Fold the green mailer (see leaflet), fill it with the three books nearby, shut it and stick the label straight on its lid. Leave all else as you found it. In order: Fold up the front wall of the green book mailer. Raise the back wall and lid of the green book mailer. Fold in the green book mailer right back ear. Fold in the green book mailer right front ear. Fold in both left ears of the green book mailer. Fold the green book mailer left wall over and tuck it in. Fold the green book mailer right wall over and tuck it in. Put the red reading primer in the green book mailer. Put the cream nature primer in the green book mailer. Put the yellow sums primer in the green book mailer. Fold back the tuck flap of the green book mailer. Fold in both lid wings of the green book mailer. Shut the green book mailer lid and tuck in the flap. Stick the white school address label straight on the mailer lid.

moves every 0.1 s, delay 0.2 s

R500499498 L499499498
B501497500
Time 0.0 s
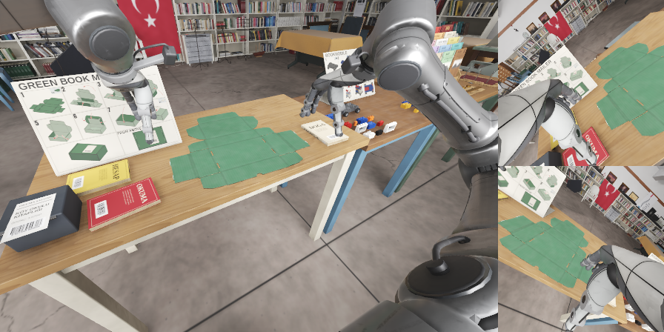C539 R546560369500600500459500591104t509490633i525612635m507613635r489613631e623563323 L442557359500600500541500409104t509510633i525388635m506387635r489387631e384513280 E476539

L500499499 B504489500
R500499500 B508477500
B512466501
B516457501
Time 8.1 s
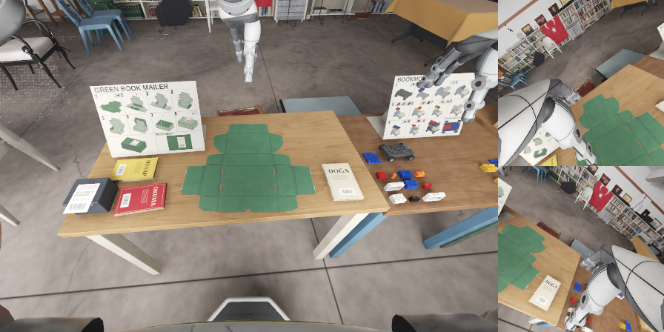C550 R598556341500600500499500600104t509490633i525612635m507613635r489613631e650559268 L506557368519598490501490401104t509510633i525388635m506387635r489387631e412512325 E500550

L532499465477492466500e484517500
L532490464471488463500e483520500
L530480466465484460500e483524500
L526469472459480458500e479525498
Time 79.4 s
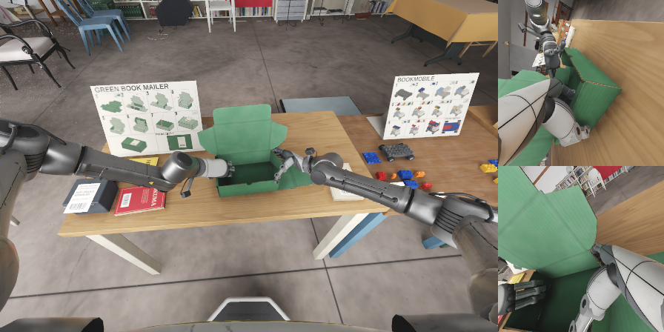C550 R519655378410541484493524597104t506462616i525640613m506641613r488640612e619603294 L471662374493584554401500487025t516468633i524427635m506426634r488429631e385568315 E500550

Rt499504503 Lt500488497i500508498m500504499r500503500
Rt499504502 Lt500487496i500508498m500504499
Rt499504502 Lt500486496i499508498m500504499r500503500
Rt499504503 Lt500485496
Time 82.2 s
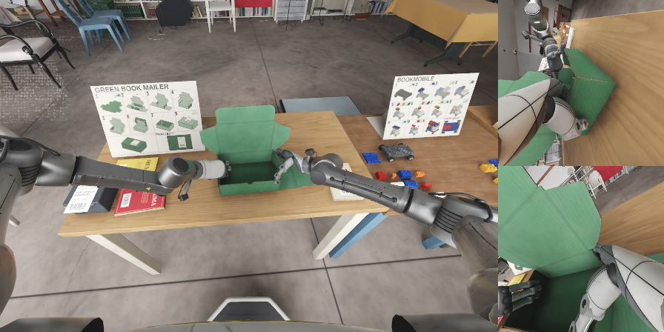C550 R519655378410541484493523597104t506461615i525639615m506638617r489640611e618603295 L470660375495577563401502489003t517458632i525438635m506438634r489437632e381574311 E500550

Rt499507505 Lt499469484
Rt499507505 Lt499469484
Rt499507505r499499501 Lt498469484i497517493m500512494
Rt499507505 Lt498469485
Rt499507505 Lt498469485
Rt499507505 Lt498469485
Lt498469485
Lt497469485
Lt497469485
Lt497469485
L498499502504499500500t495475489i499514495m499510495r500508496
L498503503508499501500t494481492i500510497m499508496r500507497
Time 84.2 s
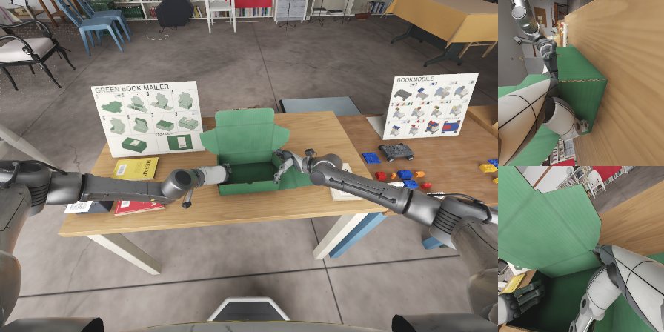C550 R519656379410541484494523597104t506461615i523639615m506639616r488642611e618604295 L470664377494565576401502490005t517460633i525438635m506438634r488438631e381586306 E500550

Rt500505503i501497502m500499500 L497516501t501490497r500501500
Rt500504503r501497501 L496515501t501490497
Rt500504503 Lt501491498
Ri501498502r501498501 Lt501491498
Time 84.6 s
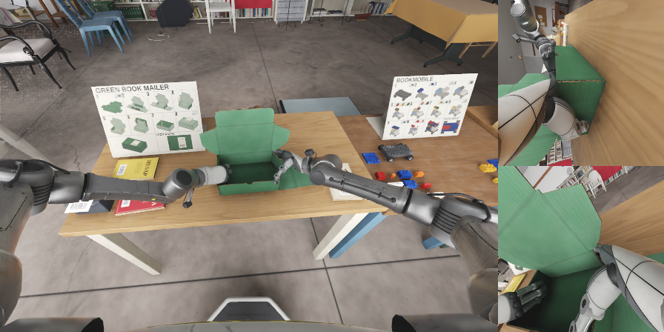C550 R519656379410540484493523597104t506461615i523640614m506639615r488642610e618604296 L469665378493567574401502489005t517460633i525439635m507438634r488438631e381585307 E500550

Rr501499501 Lt501491498m500502500
Rt500504503 Lt501491497
Rt500504503
R499503500501499500500t500504503r500498501 L498511502505501503500t501483494i499509497m500504498r500503499
R502497505496499499500t500504503 L500507502505501509500t503471487i497516493m499508496r500505498
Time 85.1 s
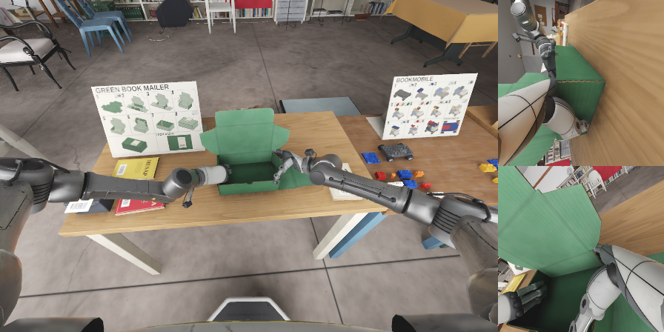C550 R519656379410540484493523597104t506461615i523640614m506639615r488642610e618604296 L469665377493568573401502489005t517460634i525439635m507438635r488437631e382585308 E500550

R511490509493499499500t500503502 L500506502504501511500t504466482i497520491m499510495r500506498
R525482509494499499500t500501501i501500500m500501500 Lt504465482
R536478506496500499500t500497498i501502498m500502499 Lt504466482i497520491
R538477505497500500500 Lt504465482
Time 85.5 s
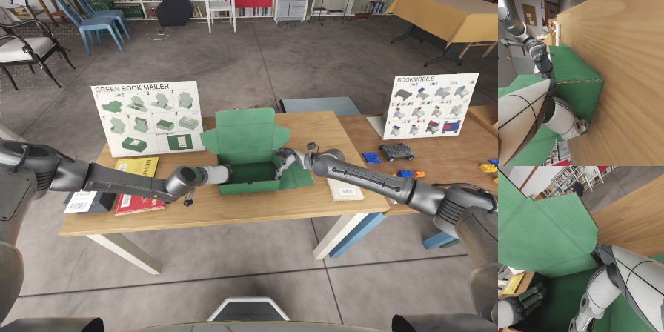C550 R525652381410540480493532595104t506464617i524638616m506639616r488641611e621596298 L470665377488567573401493490003t517459633i525440634m506440634r488440631e385578312 E500550

R525485503i500501499 Lt504465482r501504498
Lt504466482i502521491m500509496
L498505501t504466482
Lt504466482
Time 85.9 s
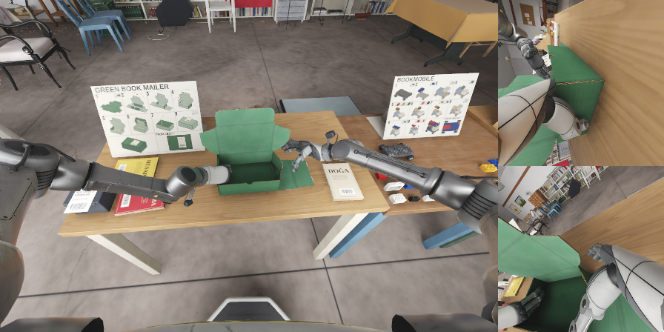C550 R535646382410539479493534594104t506462615i525640614m506640615r488641611e626591296 L470665377487566574401492490003t517459633i525439635m506439634r489440631e385578312 E500550

Lt504465482i494519491
L499500500500500500500t505463482i493516493
Lt505464482i495517492
Lt504465482i500520491
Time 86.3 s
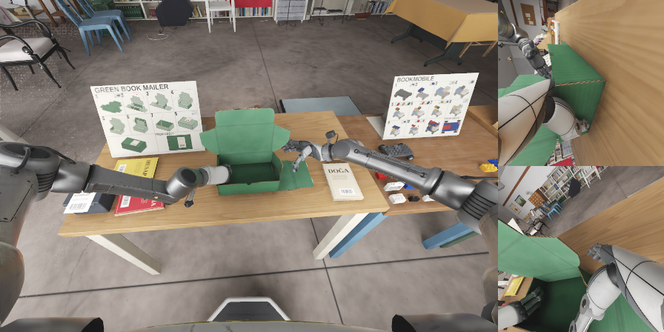C550 R535646382410539479493535594104t506462615i525640614m506640615r488641611e626591296 L470664377487566574401493489003t517460633i521440635m506440634r489441630e385579311 E500550

L500499498t504465483i499521490m500509496
Lt504465483i497520491
Lt504465483
R502498499 L499502498t504465483
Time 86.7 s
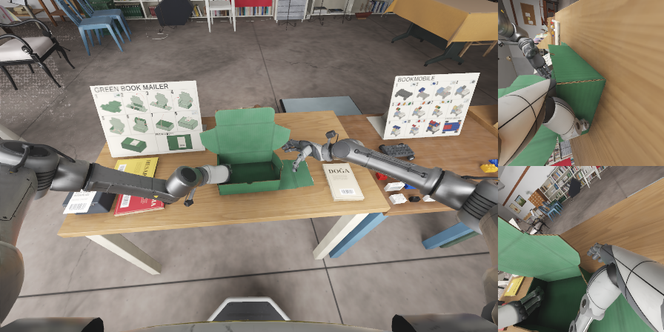C550 R535646382410539479493534594104t506462615i525640614m506640615r488641611e626591295 L470664377487566574401493489003t517460634i526440635m507440634r489441630e385579311 E500550

R505496499 L497506497501501501500t503465483i496519491
R505496500 L496507496501501502500t503465483
R502498500 Lt503465482i495518491
L497508497500500501500t505463481i493516492m499507496r500502499
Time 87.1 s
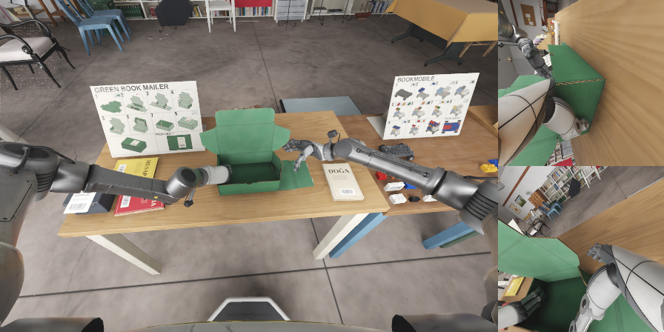C550 R537645382410539479493534594104t506462615i525640614m506640615r488641611e627591295 L470664377487564575401493490003t517461634i528442634m507441634r489441630e384580311 E500550

R499500499 Lt505463481
Lt504464481i496518492
Rt500501501i500499502m500500501 Lt504464481
Rt501507506i500492509m500496505r500498502 Lt504464482
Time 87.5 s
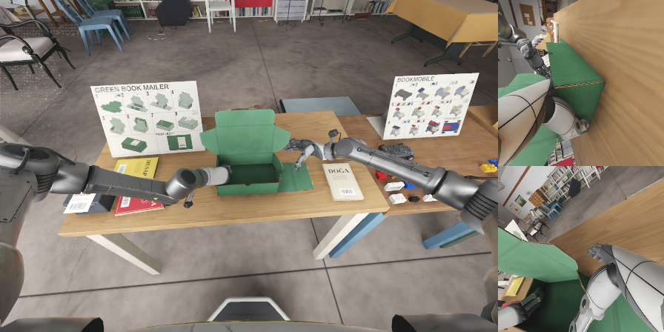C550 R537645382410539479493534594104t506462615i525640614m506640615r488641611e627591295 L470664377487564576401492490003t517460634i527441634m506441634r489441630e385580311 E500550

Rt501516512i500484515m500489511r500493507 Lt505463482i493516493
Rt502522514i500477516m500479516r500485514 Lt505462481
Rt502521511i500480512m500477515r500481515 Lt505462481
R499499500i500487506r500480513 L498506499t504464482i498519491
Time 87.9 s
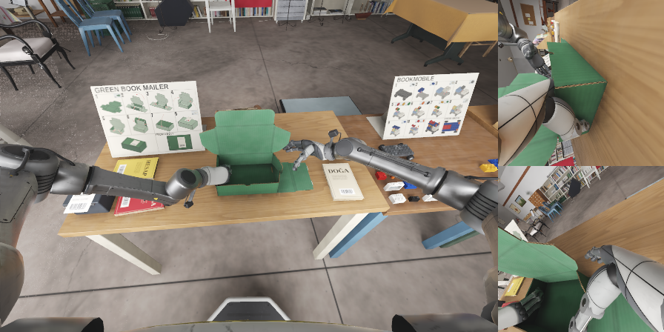C550 R537645382410539479493534594104t507476626i525625628m506630626r488634618e627591295 L470665377487564576401493489004t517461634i523441634m506441633r489441630e385580311 E500550

Rt501507503r500487507 Lt504464482m500508496
Ri500498501m500497501r500493503 Lt504464482
Ri500499501m500498501r500497501 Lt504464482
R501498497503498496500t501504501i500493501m500495501r500495500 Lt504464482
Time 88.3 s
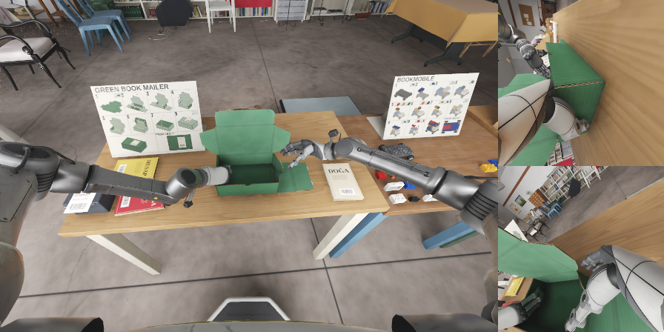C550 R537645382410539479493534594104t509490633i525613635m506613635r489614631e627591295 L469665377487564575401492490003t517460634i523441634m506441633r489441630e385580311 E500550

R505497494508496491500t501507501i500489501m500492501r500492500 Lt503464482
R507496492511495488500t501509501i500490500m500490500r500490500 Lt505464481m500507497
R506496491512494488500t501504500i500497500m500496500r500494500 Lt505464481
R506496490513494488500t501503500i500498500m500496500r500494500 Lt505464482
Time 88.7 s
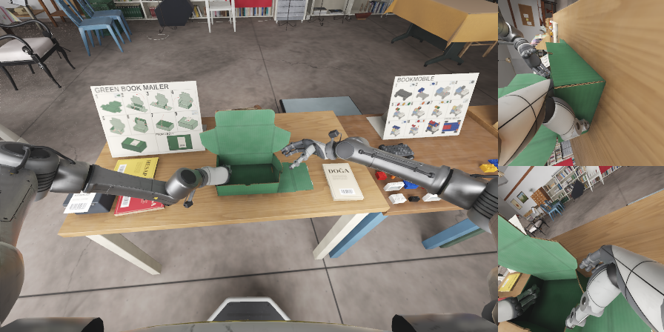C550 R539645380416551479492526596090t510497634i525602636m506605636r489606631e629587295 L469665377487564575401492490003t517460634i523441634m506441633r489441630e385580311 E500550

R506496490513494488500t501503500m500497500 Lt505464482
R506497490512494488500t500499500i500501500m500500499 Lt505464482
R506496491513495488500t500511501i500495501m500498500 Lt505464482
R506496490513495488500t500501500i500499500 Lt505464482
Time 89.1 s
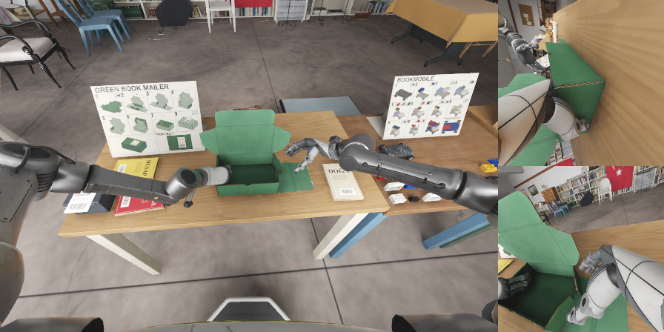C550 R543644376431571485486507599086t510500634i525601636m506602635r489600631e633584291 L469665377487564575401492490003t517460634i523441634m506441633r489441630e385580311 E500550

R505497489512494488500t500502500m500498500 Lt505464482
R506497490512494488500t500512500i499494500m500494500 Lt505464482
R506497490513494488500t500498500i500501500m501500500 Lt505464482
R506498490513494488500t500503500i500498500m500499500 Lt505464482
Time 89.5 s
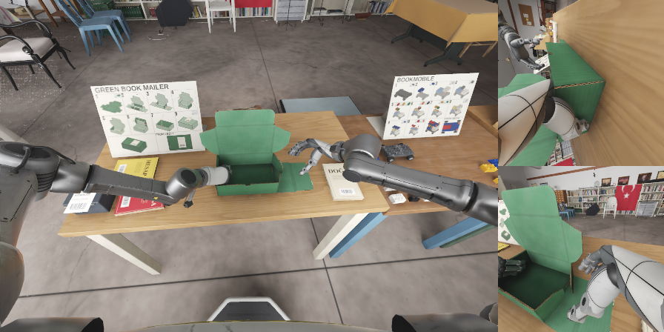C550 R547643373444583493479494598077t511505635i525598636m506599635r489600631e636586285 L469665377487564575401492490003t517460634i523441634m506441633r489441630e385580311 E500550

R504498490512494488500t499492499i500504499m500503500 Lt505464482
R493493496509496490500i500502499 Lt505464482
R477487507505498494500 Lt505464482
R474487517502499498500 Lt505464482
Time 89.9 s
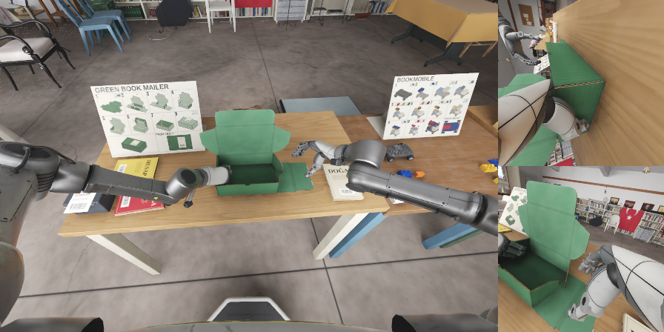C550 R548642370459591505469482593079t511504634i525599635m506599635r489600631e637589281 L469665377487564575401491490003t517460634i523441634m506441633r489441630e385580312 E500550

R485493524e486496525 Lt505464482
R495498528 Lt505464482
R498499528 Lt505464482
R498499521 Lt505464482
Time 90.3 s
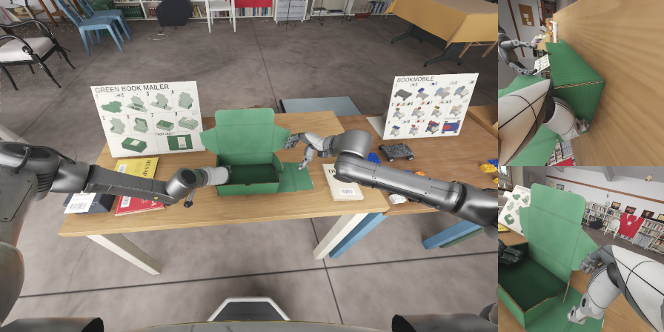C550 R542639380461592506468481593081t511502634i525599635m506599636r489600631e632589291 L469665377487564575401492490003t517460634i523441634m506441633r489441630e385580311 E500550

Lt505464482
R510502492 Lt505464482
R527506475 Lt505464482
R527507474 Lt505464482
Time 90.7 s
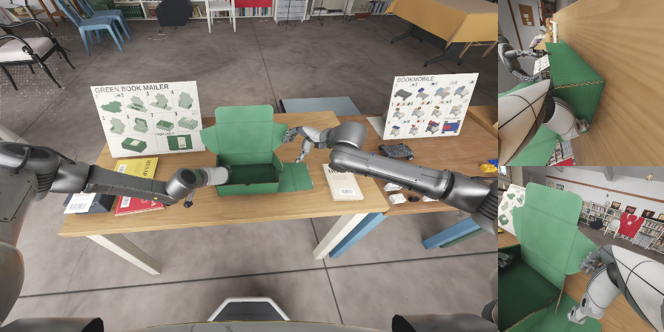C550 R543639384461592506468481593081t511502634i525599635m506599636r489600631e631588293 L470665377487564575401492490003t517460634i523441634m506441633r489441630e385580311 E500550

R513504486 Lt505464482
Lt505464482
Lt505464482
Lt505464482
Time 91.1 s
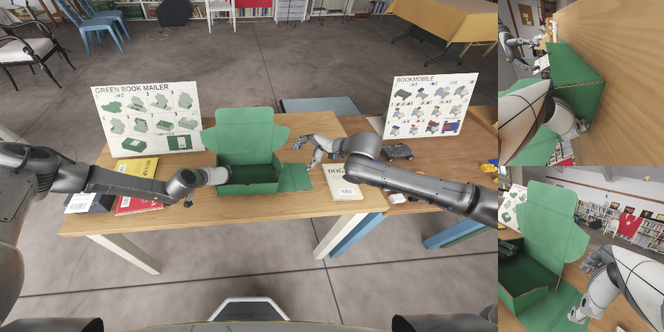C550 R550641377461592506468480593081t511502634i525599635m506600635r489600631e636587285 L469665377487564575401492490003t517460634i523441634m506441633r489441630e385580311 E500550

R499501498499503500500 Lt505464482
R498505496498509500500 Lt505464482
R496508495497513500500 Lt505464482
R495509496497515501500 Lt505464482
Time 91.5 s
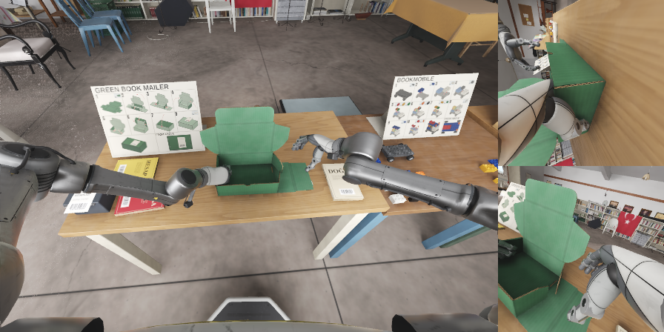C550 R550642377461592507474482595081t511502634i525599635m506600635r489600631e635590284 L469665377487564575401492490003t517460634i523441634m506441633r489441630e385580311 E500550

R494511496497515500500 Lt505464482
R493513496498515499500 Lt505464482
R488520498499513497500 Lt505464482
R480529499499510493500e471531506 Lt505464482
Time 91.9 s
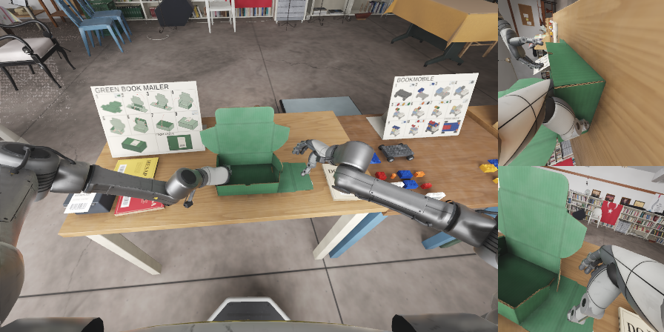C550 R548648375463592512498486599081t511502634i525599635m506600635r489600631e629603280 L469665377487564575401492490003t517460634i523441634m506441633r489441630e385580312 E500550

R471526500500506491500 Lt505464482
R464515501500504491500 Lt505464482
R461505500500504492500 Lt505464482
R460500499500504492500 Lt505464482
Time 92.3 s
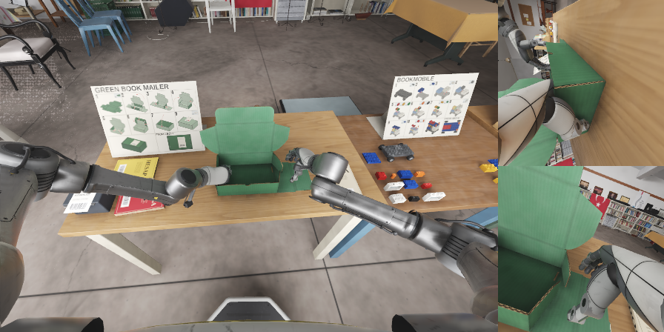C550 R538656376474596514505487599081t511502634i525599635m506600635r489600631e616614284 L469665377487564575401492490003t517460634i523441634m506441633r489441630e385580312 E500550

R462499499501502493500e465510521 Lt505464482
R465500500502501496500e470507517 Lt505464482
R467500501 Lt505464482
R468501501502500500500 Lt505464482
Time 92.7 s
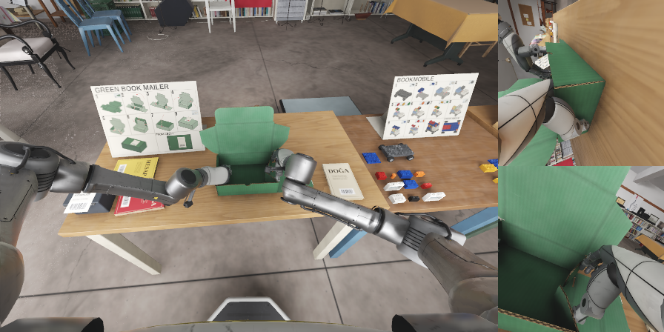C550 R521657376483597516508485599081t511502634i524599635m506600635r489600631e602619292 L469665377487564575401492490003t517460634i523441634m506441633r489441630e385580311 E500550

R476500501i502501501 Lt505464482
Lt505464482
R498500500i500501500 Lt504464482
R500500500500500500500i499500500 Lt504464482
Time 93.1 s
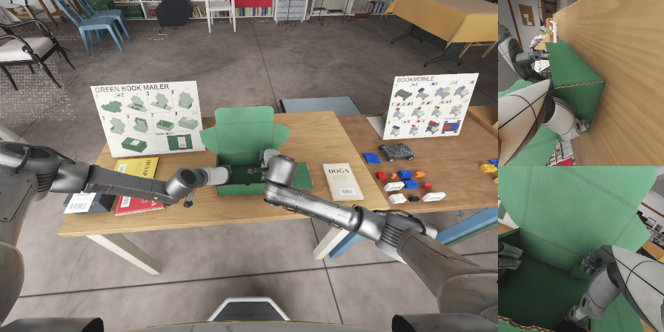C550 R514657376484597518508483598081t511502634i526600636m506599636r489600631e595622294 L470665377487564575401492490003t517460634i523441634m506441633r489441630e385580311 E500550

Rt500503500m500499500 Lt505464482
Rt500508500i500497500m500498499 Lt505464482
R513499497499499501500t500506500i500498500m500499500r500501500 Lt505464482
R534497494498497504500t499500500i500500499m500501500e536489487 Lt505464482
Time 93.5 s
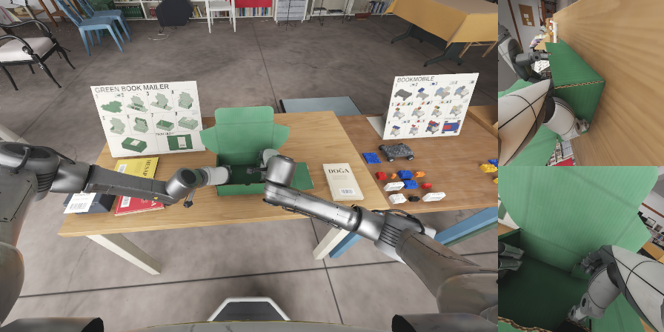C550 R513657376484597518508483598077t511506634i525599636m506598635r489600631e594622294 L470665377487564575401492490003t517460634i523441634m506441633r489441630e385580311 E500550

R549494492500494504500t499493500i500503500m500503501r500502500e551483481 Lt504464482
R553491493503492502500t499492500m500503500e553480477 Lt504464482
R551491494505491501500t499494499i500502500e549478475 Lt505464482
R550491495506491500500 Lt505464482
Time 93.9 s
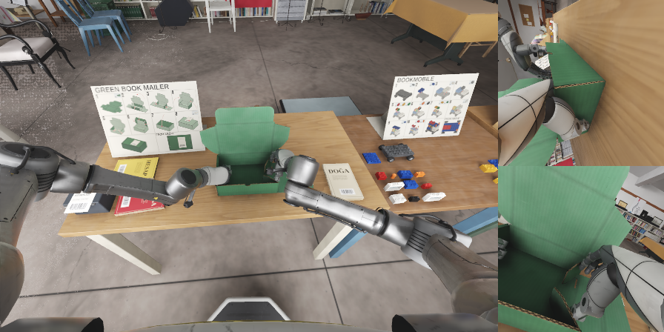C550 R531654374478596517501482598081t511503634i525601636m506600636r489602631e612616287 L469665377487564575401492490003t517460634i523441634m506441633r489441630e385580312 E500550

R537493496505493500500 Lt505464482
R516496498 Lt505464482
R502499500500499500500 Lt505464482
R498500500 Lt505464482
